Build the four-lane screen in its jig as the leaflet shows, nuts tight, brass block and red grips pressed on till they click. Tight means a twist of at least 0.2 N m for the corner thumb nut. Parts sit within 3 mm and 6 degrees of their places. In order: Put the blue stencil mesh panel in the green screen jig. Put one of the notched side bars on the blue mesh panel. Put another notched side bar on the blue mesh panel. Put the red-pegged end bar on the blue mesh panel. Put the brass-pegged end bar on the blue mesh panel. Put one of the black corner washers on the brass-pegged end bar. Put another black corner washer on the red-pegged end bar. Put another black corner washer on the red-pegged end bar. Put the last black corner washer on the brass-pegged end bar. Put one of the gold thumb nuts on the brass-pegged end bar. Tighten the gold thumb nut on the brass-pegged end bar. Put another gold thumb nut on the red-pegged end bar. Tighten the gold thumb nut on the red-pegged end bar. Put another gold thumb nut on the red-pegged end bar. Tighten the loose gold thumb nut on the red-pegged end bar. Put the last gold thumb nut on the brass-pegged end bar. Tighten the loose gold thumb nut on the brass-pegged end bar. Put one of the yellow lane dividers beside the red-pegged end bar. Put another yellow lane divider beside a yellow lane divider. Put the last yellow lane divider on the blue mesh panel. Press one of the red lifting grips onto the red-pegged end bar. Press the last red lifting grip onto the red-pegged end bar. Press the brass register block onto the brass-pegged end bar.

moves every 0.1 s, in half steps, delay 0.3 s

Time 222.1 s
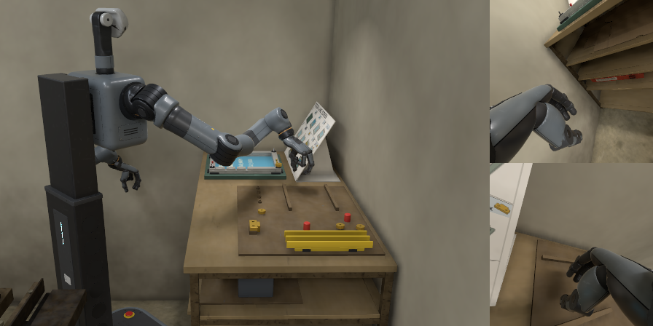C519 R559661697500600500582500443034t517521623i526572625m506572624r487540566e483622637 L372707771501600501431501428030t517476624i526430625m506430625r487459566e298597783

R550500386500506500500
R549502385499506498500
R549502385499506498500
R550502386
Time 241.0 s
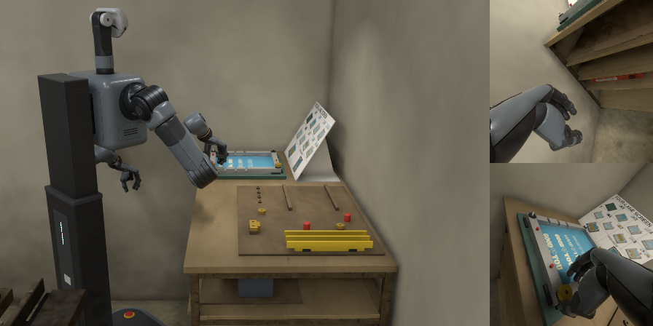C519 R469668747500600500579500561045t514513623i526574624m506574624r487540566e463644645 L372707771501600501430501428030t517476624i526430625m506430625r487459566e298597783

R518500516t500506500
R523500510t498506500
R526500500t498505499
R525500490t497504499
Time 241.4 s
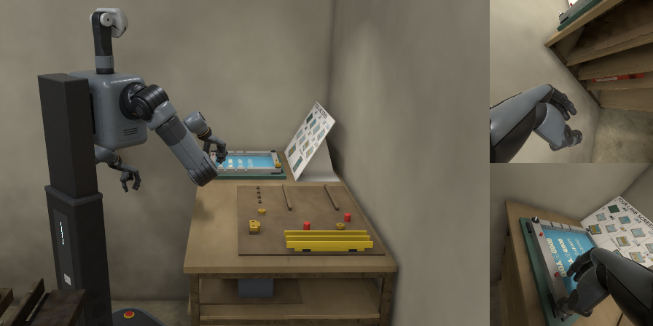C519 R469668752500600500579500561043t520514624i526574624m506574624r487540566e463644650 L372707771501600501431501428030t517476624i526430625m506430625r487459566e298597783

R521502481t496502499
R513502477t496499500e509494475
R504502473
R494502474t496495501
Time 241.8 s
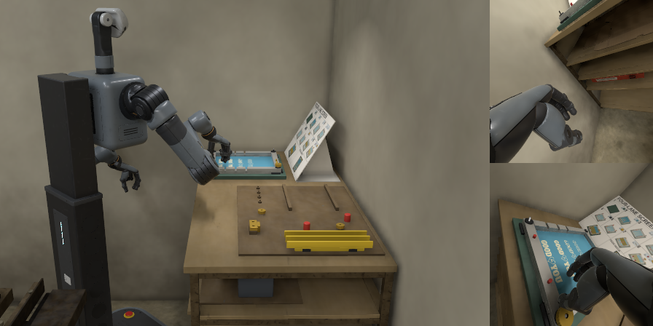C519 R474668753500600500579500561035t519522623i526574624m506574624r487540566e464643650 L372708771501600501431501428030t517476624i526430625m506430625r487459566e298597783

R486502476t497493501
R478502482t498491501
R473502488t500490501
R470502498t502490501
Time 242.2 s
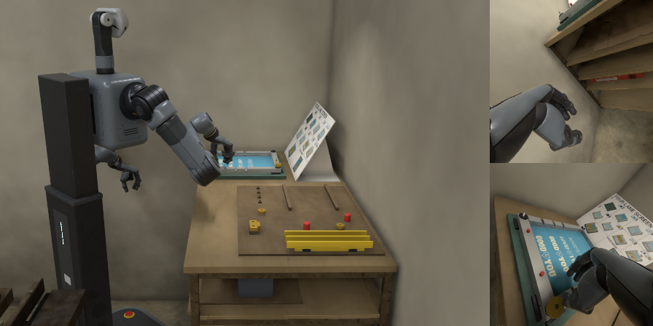C519 R476668748500600500579500561031t515527623i526574624m506574624r487540566e465643644 L372707771501600501430501428030t517476624i526430625m506430625r487459566e298597783

R471500508t504492501
R476500511t505495500
R486500508t506500500
Rt505503500
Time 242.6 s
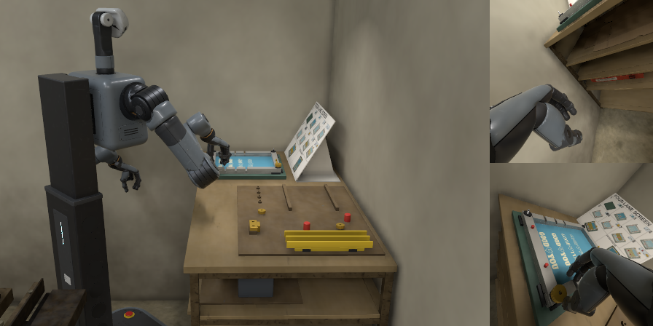C519 R472669745500600500579500561039t512518623i526574624m506574624r487540566e464644643 L372707771501600501430501428030t517476624i526430625m506430625r487459566e298597783

Rt503504500
R502500499t502505500
Rt501505500
Rt500506500
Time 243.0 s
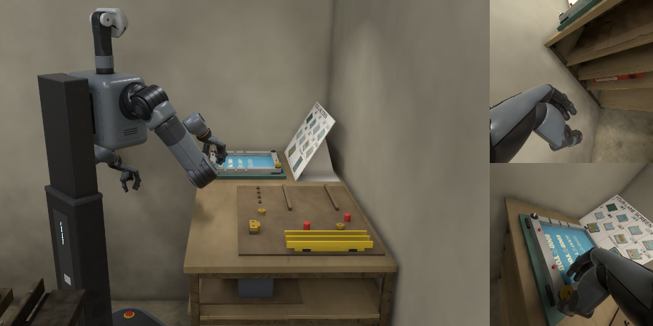C519 R469669747500600500579500561044t518514624i526574624m506574624r487540566e463644645 L372707771501600501431501428030t517476624i526430625m506430625r487459566e298597783

Rt499506499
Rt499507499
R499500506t499508499
R496500511500496500500
R496500518501494502500t500509499
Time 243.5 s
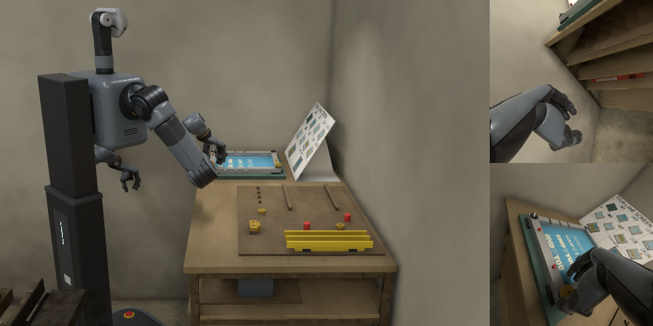C519 R468669747500600500579500561042t518515624i526574624m506574624r487540566e463644645 L372707771501600501431501428030t517476624i526430625m506430625r487459566e298597783

R501500524501494502500
R509500524500494500500
R516500520500494500500t501509499
R522500515502496499500t500509499
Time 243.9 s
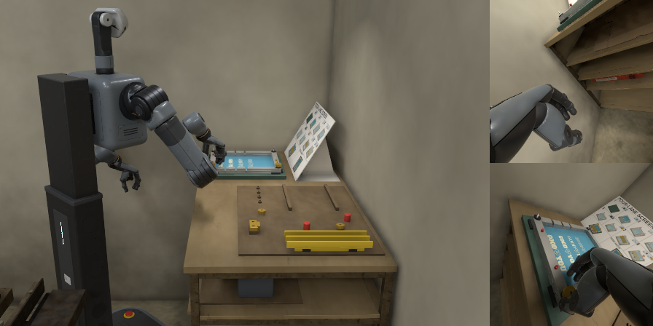C519 R467669749500600500577500563040t516517624i526574624m506574624r487540566e463644647 L372707771501600501431501428030t517476624i526430625m506430625r487459566e298597783

R525498509502494499500t498508499
R526500500500494500500
R524500491500494500500t496502500
R518502484500494500500t496499500
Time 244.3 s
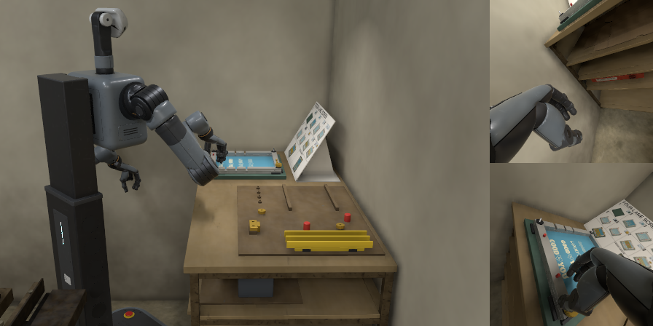C519 R470669753500600500575500566036t519522623i526574624m506574624r487540566e464644650 L372707771501600501431501428030t517476624i526430625m506430625r487459566e298597783

R511502478500494500500t497496501
R503502478500494500500t498494501e509492473
R494502477500494500500t498491501
R487502477500494500500t499489501
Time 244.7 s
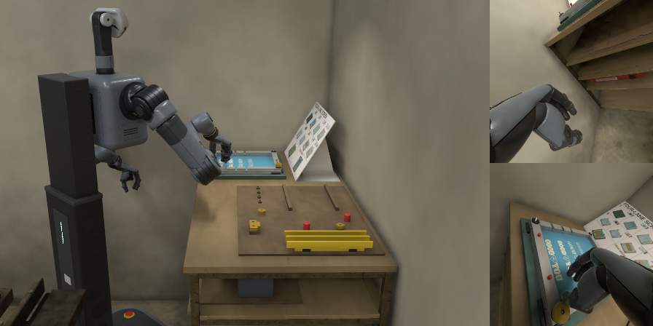C519 R474669752500600500572500569029t517528623i526574624m506574624r487540566e466642647 L372707771501600501431501428030t517476624i526430625m506430625r487459566e298597783

R482502481500494500500t500488501
R477502487498494501500t501487501
R472502494498494501500t502489501
R472500504500494500500t503493501
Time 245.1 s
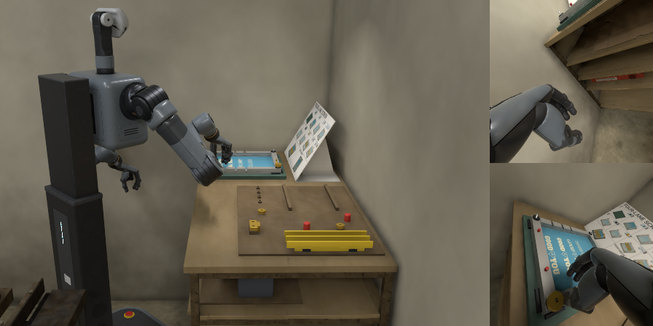C519 R474668748500600501569500572030t514527622i526574624m506574624r487540566e467641642 L372707771501600501430501428030t517476624i526430625m506430625r487459566e298597783

R475500510500494500500t504497501
R481500515500494500500t502503500
R489500519500494500500t501506500
R495500519500494500500
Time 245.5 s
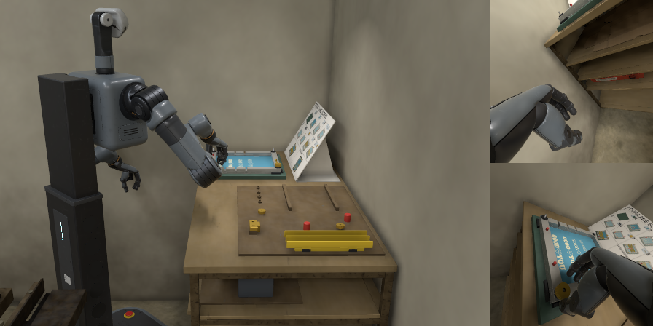C519 R470669746500600500566500575043t515514624i526574624m506574624r487540566e466641640 L372707771501600501430501428030t517476624i526430625m506430625r487459566e298597783

R500500523500494500500t500506499
R507500522500494500500t500507499
R515500522500494500500t500508499
R522498515502494499500t499508499
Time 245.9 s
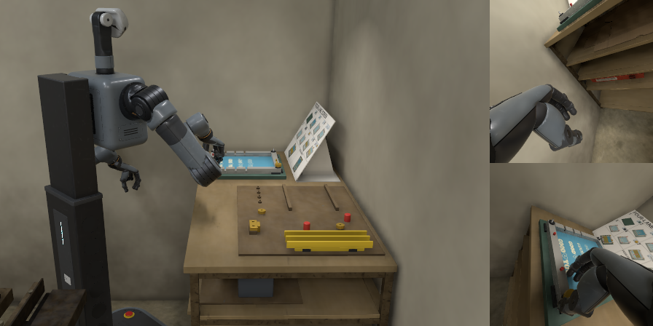C519 R467669750500600500562500578043t517514624i526574624m506574624r487540566e466642644 L372707771501600501431501428030t517476624i526430625m506430625r487459566e298597783

R526498507503496500500t498508499
R526500497500496500500 L502500499
R524502489500494500500
R520502484500494500500t496499500
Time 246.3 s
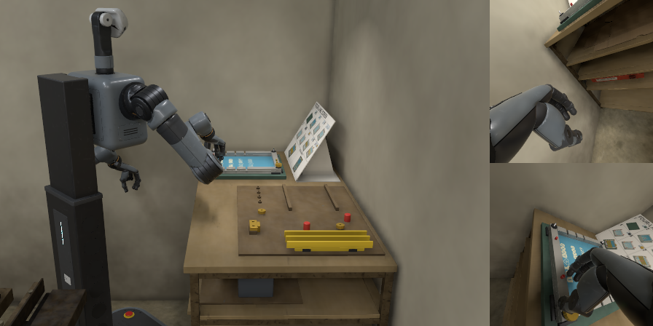C519 R469669755500600500558500581037t519520623i526574624m506574624r487540566e468641647 L372707771501600501431501428030t517476624i526430625m506430625r487459566e298597783

R513502477500494500500t496496501
R506502475500494500500t496493501
R497502474500494500500t497490502
R489504476500494500500t498488502
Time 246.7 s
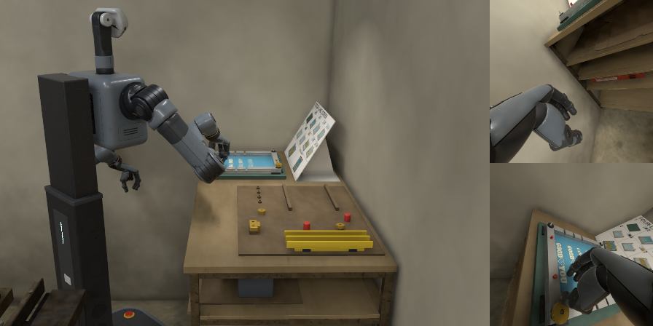C519 R473669753500600500555500583030t518527622i526574624m506574624r487540566e469639644 L372708771501600501431501428030t517476624i526430625m506430625r487459566e298597783

R480504478498494501500t499486502
R481494482498494501500t501487501
R485478484t503490501
R493474488500482500500t504496500e519478482
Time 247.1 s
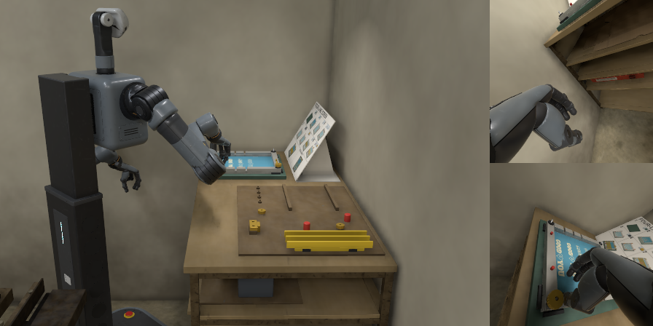C519 R473668749500600501552499585031t514526623i526574624m506574624r487540566e470639639 L372708771501600501430501428030t517476624i526430625m506430625r487459566e298597783

R497486492500448500500t502503500
R498496497500426500500t501506499
R498498497500418500500
R496498498500418500500
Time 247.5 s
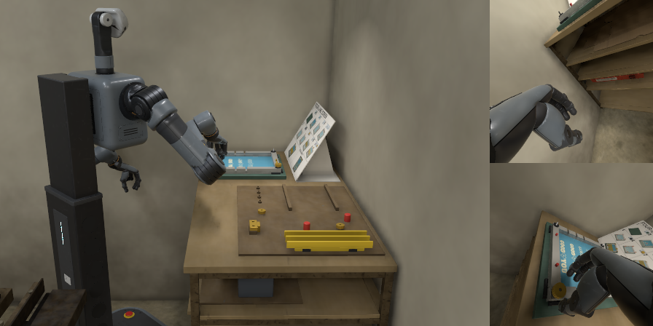C519 R470665745500600500545500589044t515513624i526574624m506574624r487540566e471636636 L372708771501600501430501428030t517476624i526430625m506430625r487459566e298597783

R497498500501418502500
R497498500501418502500
R497498500501418502500e524472540
R497498500498416501500
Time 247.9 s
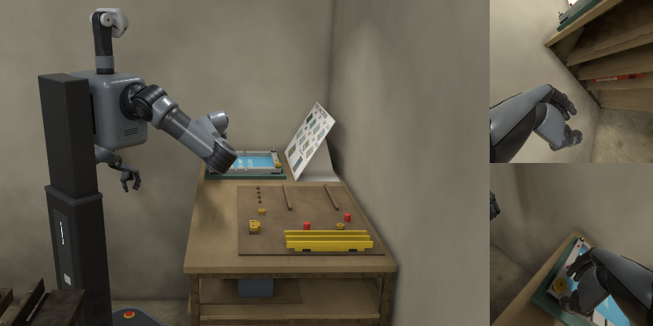C519 R469665745501600500488501599038t516519623i526574624m506574624r487540566e480625633 L372707771501600501431501428030t517476624i526430625m506430625r487459566e298597783

R496498501498416501500
R496498501501418502500
R494498499500418503500
R494498499498416501500
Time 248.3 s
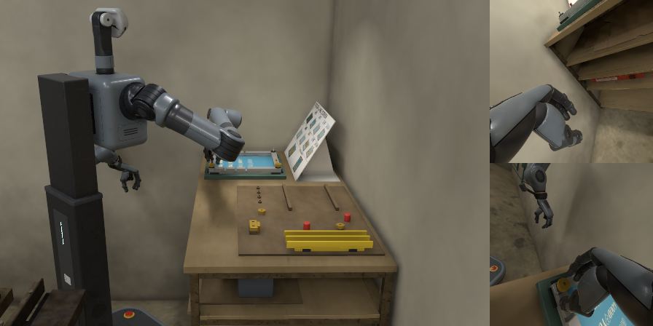C519 R468665745501600500432501574038t516519623i526574624m506574624r487540566e486618640 L372707771501600501431501428030t517476624i526430625m506430625r487459566e298597783

R496500501499416498500
R496500501499436498500
R497498500498470501500
R499498498498492501500
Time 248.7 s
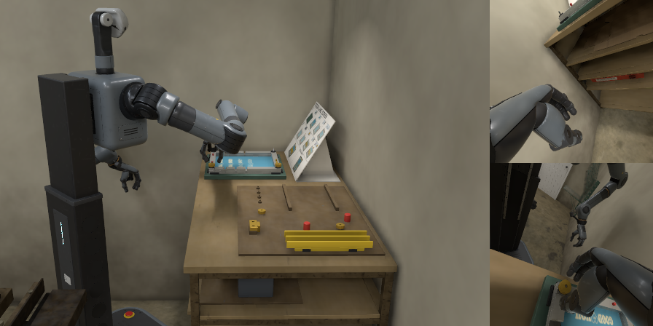C519 R467664745500600501402500520038t516519623i526574624m506574624r487540566e487616655 L372707771501600501431501428030t517476624i526430625m506430625r487459566e298597783

hold
hold
hold
hold
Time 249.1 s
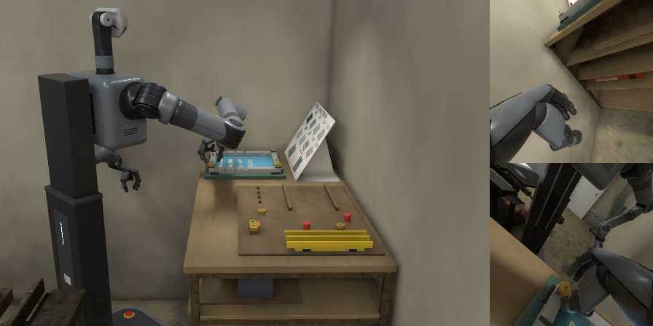C519 R466664745500600500400500491038t516519623i526574624m506574624r487540566e487615663 L372708771501600501431501428030t517476624i526430625m506430625r487459566e298597783

R500518500t500504500i500496500m500496500
R502532499502500499500
R502524499i500496500m500496500
Rt500503500i500496500m500496500
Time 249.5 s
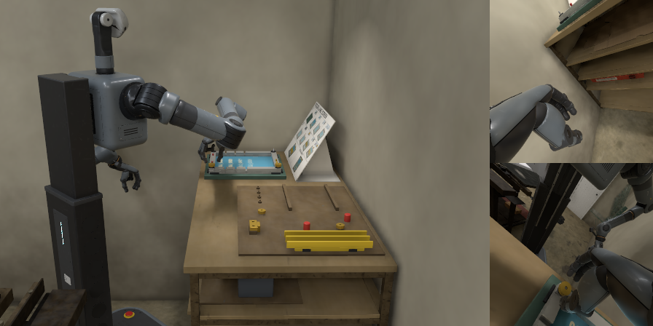C519 R467664745500600500400500491038t516519623i526574624m506574624r487540566e487615663 L372708771501600501431501428030t517476624i526430625m506430625r487459566e298597783

Rt500503500i500496500m500496500
Rt500503500i500496500m500496500
Rt500504500i500501500m500496500
R500500500500504500500m500496500
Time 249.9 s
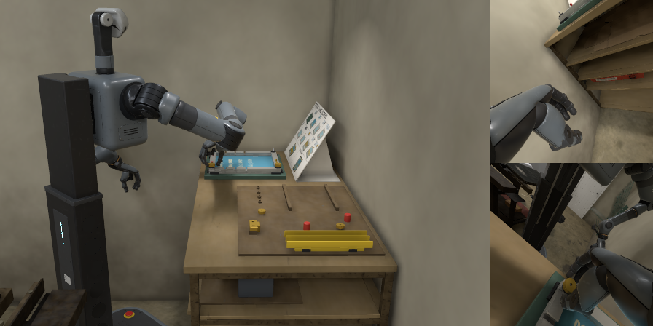C519 R467669745500600500400500491030t517523623i526569624m506569624r487540566e486616663 L372707771501600501431501428030t517476624i526430625m506430625r487459566e298597783

R502500499500524500500t500504500m500501500
R502500499500550500500t500503500m500501500
R500500497500574500500t500503500
R499500496500588500500t500499500
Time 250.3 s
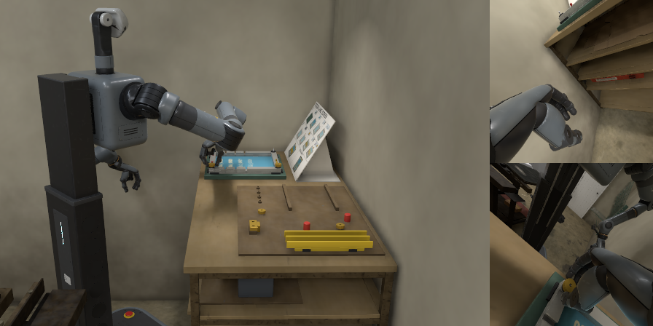C519 R467669745500600500400500492023t517527623i525568625m506565625r487540566e486616663 L372707771501600501431501428030t517476624i526430625m506430625r487459566e298597783

R499500496500594500500t501509498i500495499m500494498r500500499
R499500498501598502500t503520493i499489497m500489495r500500497
R498500501503598500500t503527490i499486496m500485494
R497500500503596500500r500500497
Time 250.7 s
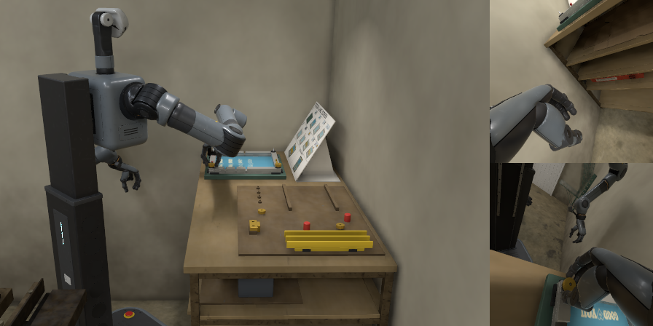C519 R467669744501600499409501542023t516529623i526569625m506567625r487540566e486619650 L372708771501600501431501428030t517476624i526430625m506430625r487459566e298597783

R497498500503596500500t503525490i499486496r500500497
R498498501502590499500r500500497
R500498503502556499500r500500497
R501498502500520500500r500500497
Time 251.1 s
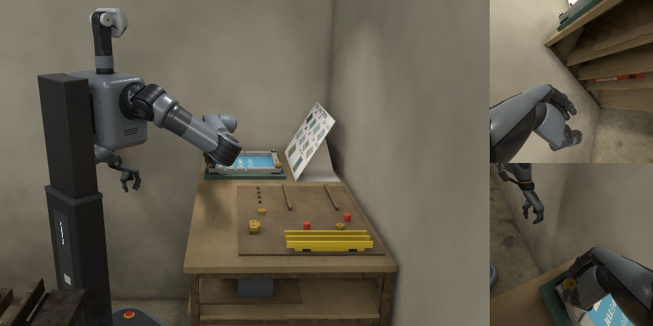C519 R467669744500600500460500592017t516532623i525567624m506564624r487540563e482622634 L372707771501600501430501428030t517476624i526430625m506430625r487459566e298597783

R501498502500504500500
hold
Rt505525490r500501499
R500498500500502500500
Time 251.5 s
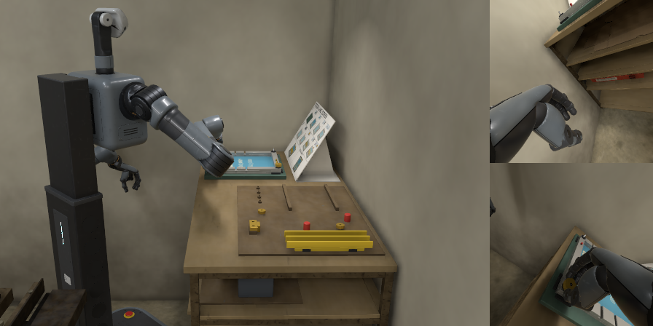C519 R466669744500600500502500600016t515533623i525566624m506565624r487540560e477629631 L372707771501600501431501428030t517476624i526430625m506430625r487459566e298597783

R500498500500514500500
R500498500500530500500r500501499
R500498500500544500500
R500498500500552500500
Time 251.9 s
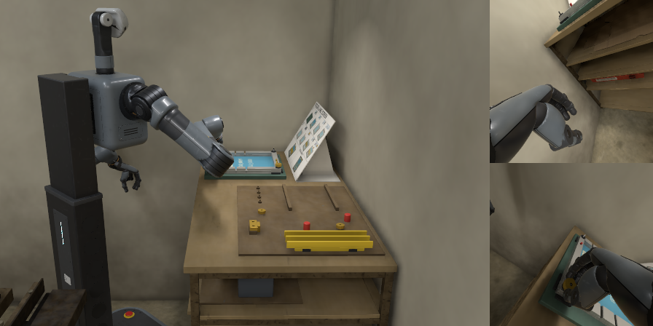C519 R466669744500600500503500600016t516533623i525566624m506565624r487541558e476629631 L372707771501600501431501428030t517476624i526430625m506430625r487459566e298597783

R498498501500556500500
R498498501500558500500
R500498500499558498500
R500498500499554498500
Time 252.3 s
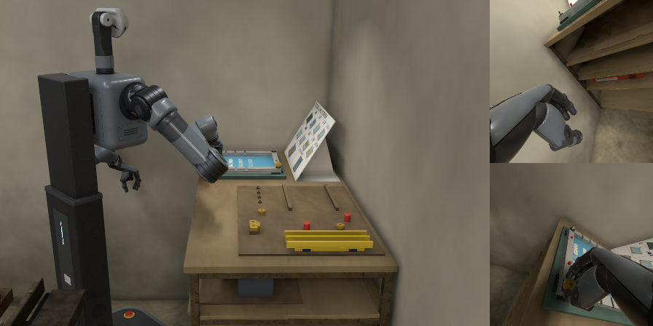C519 R466669744499600500533500595017t515532623i525566624m506565624r487542557e471636633 L372707771501600501431501428030t517476624i526430625m506430625r487459566e298597783

R500498500500534500500
Rt508525490r500501499
hold
R500498500499500498500
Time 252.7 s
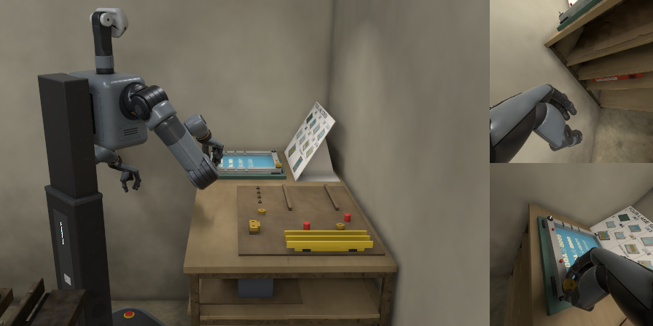C519 R466669744500600500569500572016t514532623i525566624m506565624r487542557e463643639 L372708771501600501431501428030t517476624i526430625m506430625r487459566e298597783

hold
hold
hold
Rt509526490
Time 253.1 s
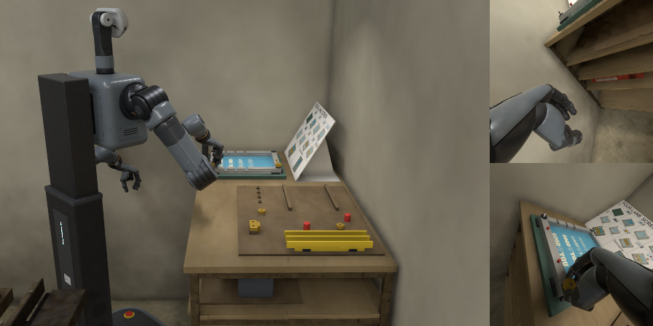C519 R466669744500600500572500569016t514532623i525566624m506564624r486543556e463644641 L372707771501600501431501428030t517476624i526430625m506430625r487459566e298597783

hold
hold
R500498500
hold
hold
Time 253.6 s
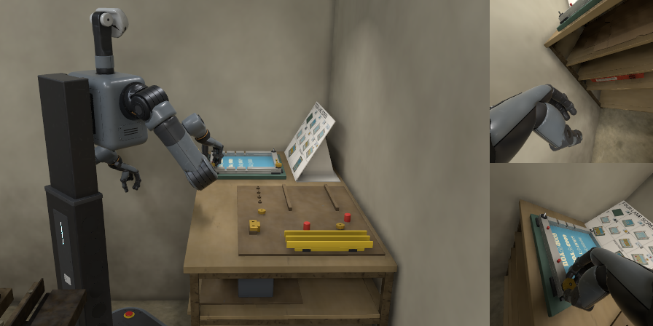C519 R466669744500600500572500569016t515532623i525566624m506564624r486543556e463644641 L372707771501600501430501428030t517476624i526430625m506430625r487459566e298597783

R500498500500516500500
R500498500500532500500
R498498501500544500500
R498498501500550500500
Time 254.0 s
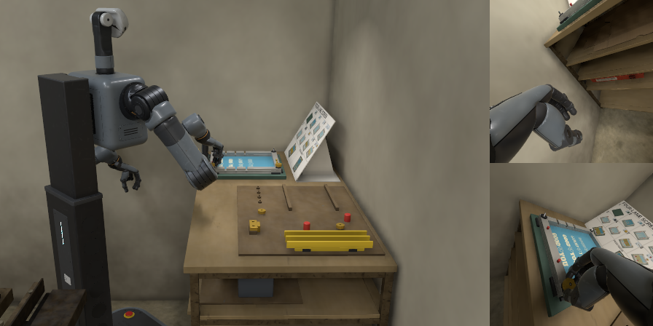C519 R466669744500600500573500568016t516532623i525566624m506564624r486543556e463644641 L372707771501600501430501428030t517476624i526430625m506430625r487459566e298597783

R498498501500534500500
hold
R500498500
R500498500500502500500
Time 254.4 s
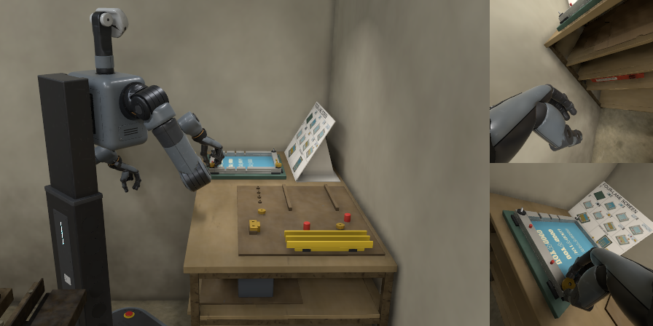C519 R466669744500600500591500542016t515532623i525566624m506564624r486543556e457648647 L372708771501600501431501428030t517476624i526430625m506430625r487459566e298597783

Rt509526489
Rt507520493i499490497m500491497
Rt502507498i500497499m500497499
R500496500t500499500i500501500m500501500
Rt500499500i500501500m500501500
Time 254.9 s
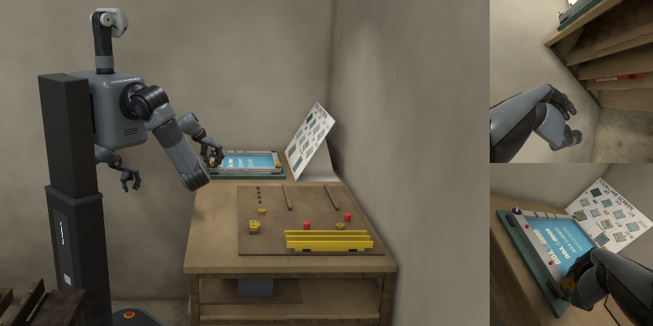C519 R466669744500600500591500540016t515532623i525566624m506564624r486543556e456649649 L372707771501600501431501428030t517476624i526430625m506430625r487459566e298597783

Rt500499500i500502500m500502500
Rt501499500i500502500m500502500
Rt501494500i500505500m500505500r500499502
Rt502493500r500499505
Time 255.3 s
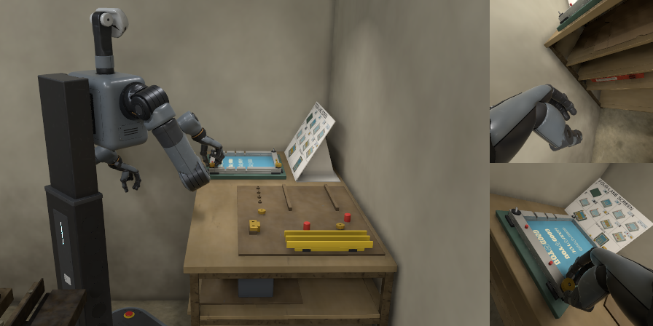C519 R466669744500600500592500540020t514530623i525568624m506565624r486543556e456649649 L372707771501600501431501428030t517476624i526430625m506430625r487459566e298597783

Ri500502500r500498507
Rt501498500i500498500r500498506
Rr500499505
hold
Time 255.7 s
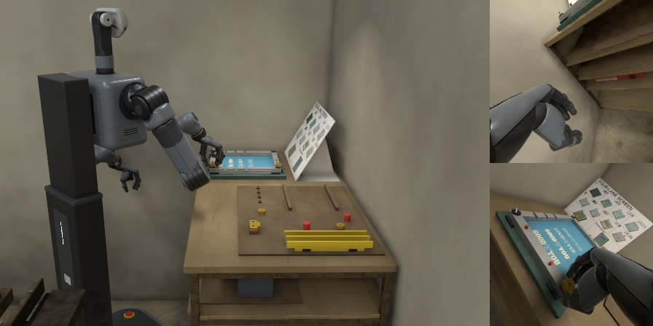C519 R466668744500600500592500540031t516524623i526573624m506570624r487542559e456649649 L372708771501600501431501428030t517476624i526430625m506430625r487459566e298597783

Rr500500502
hold
Rr500500501
hold
hold
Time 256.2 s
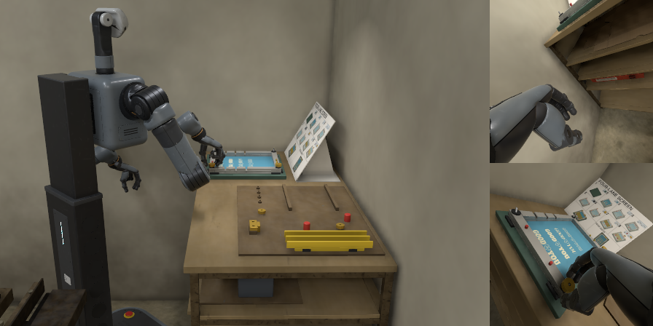C519 R466668744500600500592500540031t516523623i526570624m506570625r487540566e456649649 L372707771501600501431501428030t517476624i526430625m506430625r487459566e298597783

hold
R502502499500474500500
R500504497500448500500e537478453
R500502497500438500500
R502500499500442500500
R502498499502464499500
hold
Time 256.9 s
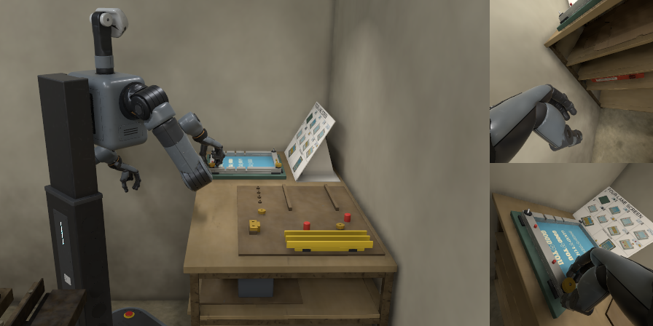C519 R466669744500600500583500556031t516523623i526570624m506571625r487540566e460647644 L372708771501600501431501428030t517476624i526430625m506430625r487459566e298597783

hold
hold
hold
R501500502t500502500i500498500m500497500
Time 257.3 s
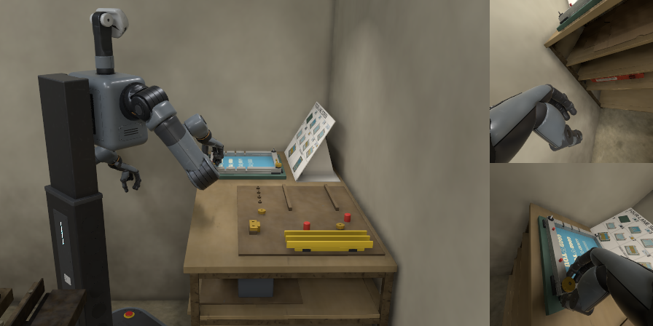C519 R466669744501600500564499577031t516523623i526570624m506571625r487540566e464643638 L372707771501600501431501428030t517476624i526430625m506430625r487459566e298597783

R498498504t500504500i500496500m500495500
R498498504m500495500
R498500501501500502500t500503500i500496500m500495500
R500502500t500503500i500496500m500501500
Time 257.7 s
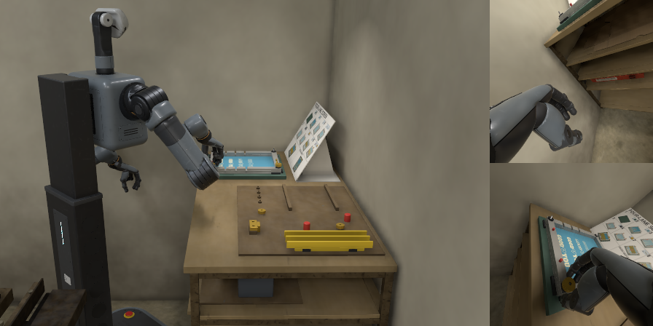C519 R466669744501600500564499577030t516523623i526570624m506570625r487540566e464643638 L372707771501600501431501428030t517476624i526430625m506430625r487459566e298597783

Ri500496500m500501499
Rt500503501i500501500m500501500
Rt500499500i500499500m500499500
Rt501509497i499494498m500494498r500500499
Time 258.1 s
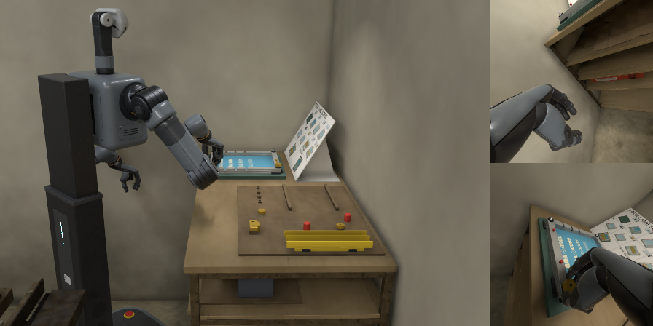C519 R466669745500600501564499577022t517527623i525566625m506566625r487540566e464643638 L372708771501600501431501428030t517476624i526430625m506430625r487459566e298597783

Rt502520493i499488497m500489496r500500497
R500500500500508500500t502519494
R500498500500518500500r500500497
R500498500500526500500r500500497
R500498500499532498500i499490497r500500497
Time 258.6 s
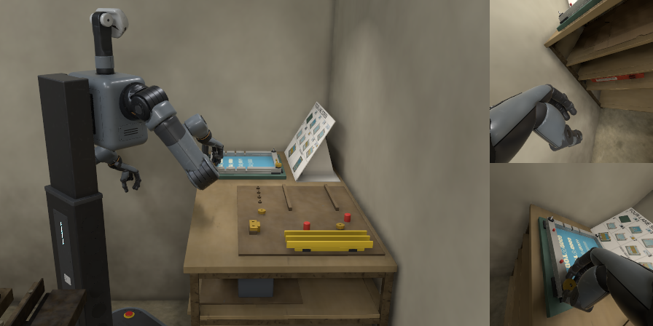C519 R466669745500600501566500575017t517531623i525564625m506565624r487540564e464643639 L372708771501600501431501428030t517476624i526430625m506430625r487459566e298597783

R500500500499534498500t504521493i499489496m500490496r500500497
R500498500500534500500t506523492i499487496m500488496r500500497e484510528
R500498497498536501500t508526490i499486496m500487495
R500498497500534500500i499487496r500501498
